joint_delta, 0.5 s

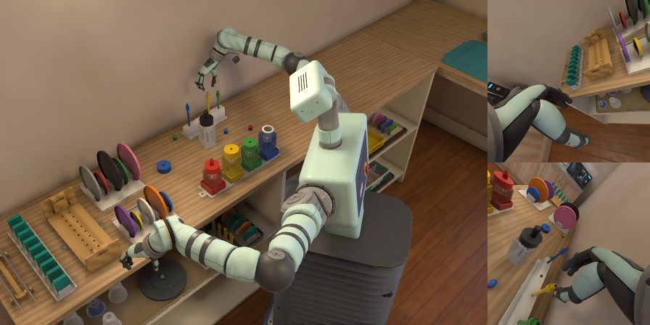R joints 76 75 -49 60 140 -89 -22, 614 -414 193, 0 1 -100, 66 75 1, 32, tips 13 17 104, 20 61 105, 5 62 105. L joints 66 115 -57 111 105 -57 48, 485 464 201, 0 0 -100, -99 -14 0, 60, tips 13 -3 104, 20 -75 105, 6 -76 105. Torso joints 187. Base. Camera -23 1183 1361, 21 -70 -68, -96 -29 0

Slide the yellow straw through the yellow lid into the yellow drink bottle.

R497488501477497494480501t500500500i500499500m500499500 L500500500500500500500501t500500500i500500500m500499500 B500500500
